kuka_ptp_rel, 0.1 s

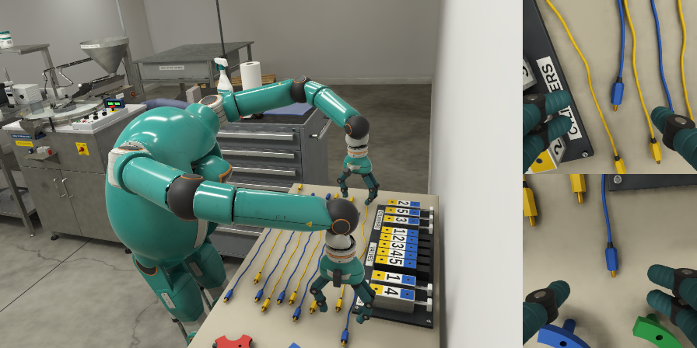R joints 98 55 -91 52 106 -80 16, 620 -336 86, 1 1 -100, 100 0 1, 63, tips 0 -42 145, 12 38 145, -12 38 145. L joints 105 50 -94 76 106 -75 27, 565 165 87, 1 -2 -100, -95 31 -1, 65, tips 0 43 145, 12 -39 146, -12 -39 146. Torso joints 468. Base. Camera 761 -992 737, -37 82 -43, 92 37 -10

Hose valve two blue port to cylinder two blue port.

R: GRIP(66.0)
R: SET_thumb({thumb_x 0.0, thumb_y 2.6, thumb_z -4.0})
R: SET_index({index_x 0.0, index_y -4.5, index_z -6.9})
R: SET_middle({middle_x 0.0, middle_y -4.5, middle_z -6.9})
L: GRIP(65.6)
L: SET_thumb({thumb_x 0.0, thumb_y -3.4, thumb_z -3.3})
L: SET_index({index_x 0.0, index_y 4.1, index_z -6.2})
L: SET_middle({middle_x 0.0, middle_y 4.1, middle_z -6.2})
